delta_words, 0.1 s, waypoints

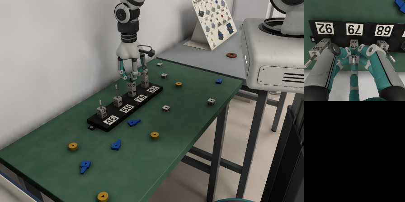R -89 490 977, 0 100 0, -100 0 -6, 20, tips 0 -16 145, 13 -6 145, 9 15 146, -13 17 147, -18 -5 145. Base. Camera 599, -1 53 85, 100 2 0

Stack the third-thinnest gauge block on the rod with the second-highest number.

R down 7 cw 1 close 15t498510495i494514494m487481485r514479485l520508487 B500500500
